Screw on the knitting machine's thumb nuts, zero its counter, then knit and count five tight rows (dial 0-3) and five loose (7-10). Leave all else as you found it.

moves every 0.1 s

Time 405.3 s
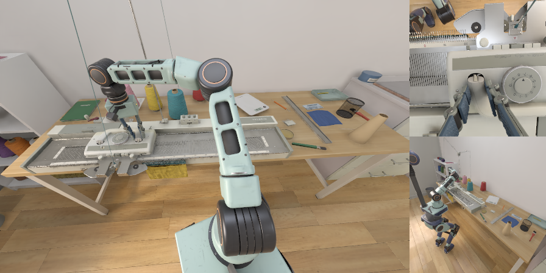C546 R423612361501600499404500471030e509541344

R452499499e455512495
R466499500e468509495
R478499501501499501500e481506496
R495499502e497501499
R508499503e512496502
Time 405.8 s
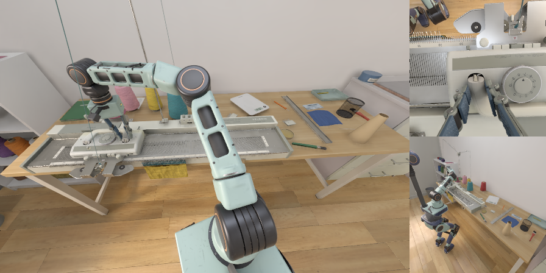C546 R409612360500600500404500471030e495545342

R526499504e528491504
R542499505e541489505
R553499506e551488503
R559499507e555487500
R564499507e558488496
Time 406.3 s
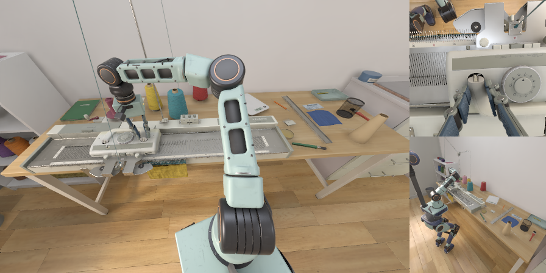C546 R433612362499600500404499471030e517539344

R568499508500499499500e560489492
R567499508e557492489
R565499508e555494486
R566499508e554497482
R568499508e554499479
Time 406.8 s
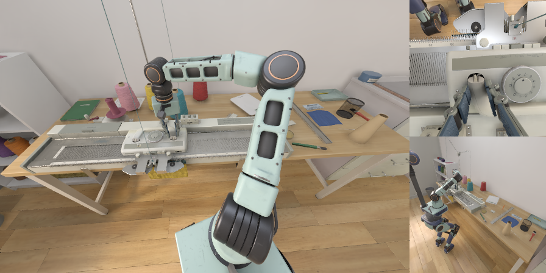C546 R467611365499600500404499471030e548535337

R569499508e552502477
R570499508e550504474
R570499508e547506472
R569499508500499498500e544508470
R568499508e540509469
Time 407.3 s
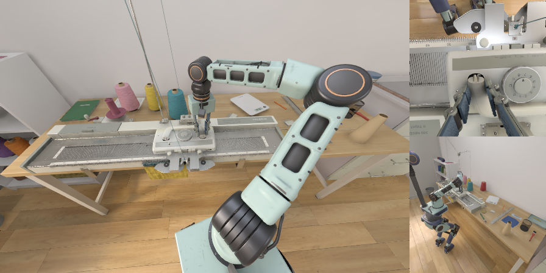C546 R501611367499600500404499470030e575537323

R568499508e537510469
R565499508e532510469
R563499507500500499500e528510470
R555499507e522509475
R548498506e517508479
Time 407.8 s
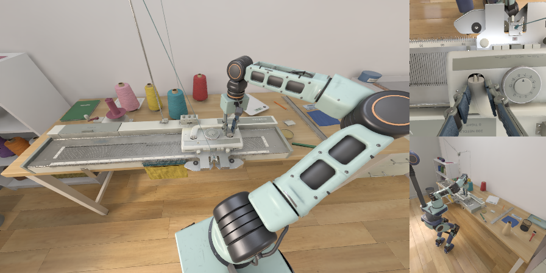C546 R532612370499600500405499470030e592544307

R534498505e510506486
R522498504
R512498503
hold
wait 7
R501499502
